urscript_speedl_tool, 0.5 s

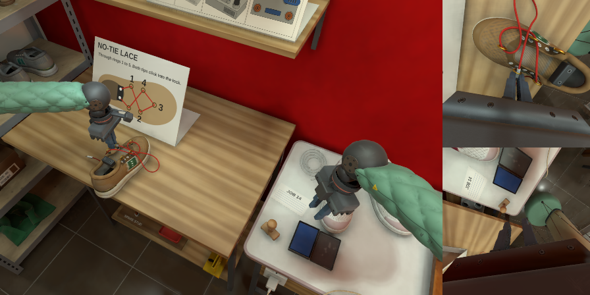R 242 733 370, -26 96 -5, 21 0 -98, 24. L -381 834 673, -2 100 -7, -29 -7 -95, 5. Base. Camera 928, -1 79 62, 100 1 0

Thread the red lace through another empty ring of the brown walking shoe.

speedl(in_tool([0.000, 0.000, 0.000, 0.00, 0.00, 0.00]), a=5) # right
rq_move(200) # right
speedl(in_tool([-0.011, -0.001, 0.001, 0.00, 0.00, 0.00]), a=5) # left
rq_move(241) # left
set_base([0.000, 0.000, 0.000])
